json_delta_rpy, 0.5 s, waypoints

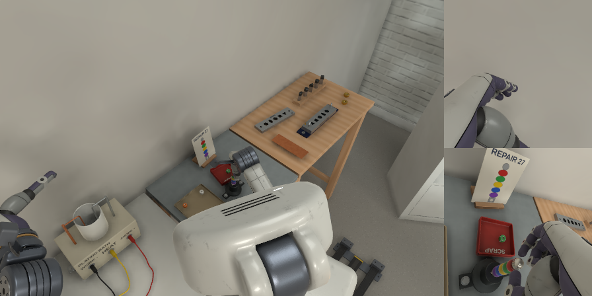R 406 -559 111, -1 0 -100, 63 -77 0, 12, tips 18 28 106, 18 67 108, 7 44 74, -10 40 66, -22 39 59. L 555 23 621, 51 -86 -3, -85 -50 -16, 96, tips 15 12 123, 21 -106 124, 4 -106 125, -13 -107 122, -28 -104 102. Base. Camera 22 145 1098, 37 -58 -73, -85 -53 0

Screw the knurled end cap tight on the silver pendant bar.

{"right": {"position": {"x": 3.8, "y": -0.6, "z": 1.2}, "rotation": {"roll": 0.3, "pitch": -0.4, "yaw": 61.8}, "thumb": {"thumb_x": 0.0, "thumb_y": -0.1, "thumb_z": 0.0}, "index": {"index_x": 0.1, "index_y": 0.7, "index_z": 0.0}, "middle": {"middle_x": 0.0, "middle_y": 0.0, "middle_z": 0.1}, "little": {"little_x": 0.7, "little_y": 0.1, "little_z": -0.1}}, "left": {"position": {"x": 0.9, "y": 0.7, "z": -0.4}, "rotation": {"roll": 0.0, "pitch": 0.0, "yaw": 0.1}}}
